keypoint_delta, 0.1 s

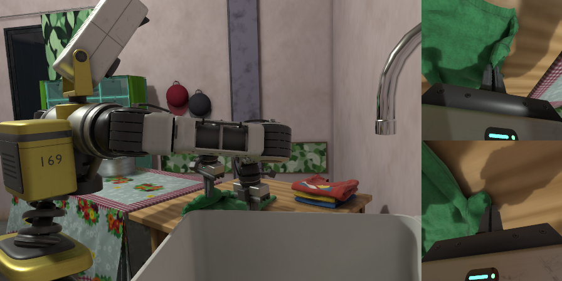R 119 385 1040, 7 100 6, 66 0 -75, 2. L -22 333 1184, -4 98 20, -66 -17 73, 3. Base. Camera 400, -1 12 99, 100 5 0

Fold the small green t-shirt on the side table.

R500505500502500495496500502 L504512497500501498494500505 B500500500
